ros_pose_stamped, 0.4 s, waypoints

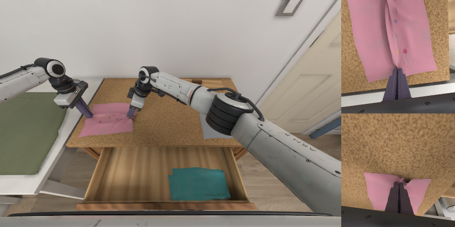R 539 207 826, -1 50 -87, -100 0 0, 3. L 535 415 822, 0 0 -100, -100 -1 0, 2. Base. Head 0 50. Camera 147 0 1299, 64 0 -77, 0 -100 0
right_pose: {position: {x: 0.5390, y: 0.2072, z: 0.8257}, orientation: {x: -0.684, y: 0.682, z: 0.185, w: 0.182}}
right_gripper: {position: 0.0026}
left_pose: {position: {x: 0.5352, y: 0.4153, z: 0.8222}, orientation: {x: -0.712, y: 0.702, z: 0.000, w: 0.001}}
left_gripper: {position: 0.0024}
base: {forward: 0.0000, left: 0.0000, turn_left: 0.000}
head: {pan: -0.001, tilt: 0.874}

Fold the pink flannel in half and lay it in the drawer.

right_pose: {position: {x: 0.5392, y: 0.2053, z: 0.8600}, orientation: {x: -0.686, y: 0.680, z: 0.189, w: 0.178}}
right_gripper: {position: 0.0001}
left_pose: {position: {x: 0.5350, y: 0.4160, z: 0.8568}, orientation: {x: -0.712, y: 0.702, z: 0.002, w: -0.001}}
left_gripper: {position: 0.0000}
head: {pan: 0.002, tilt: 0.873}
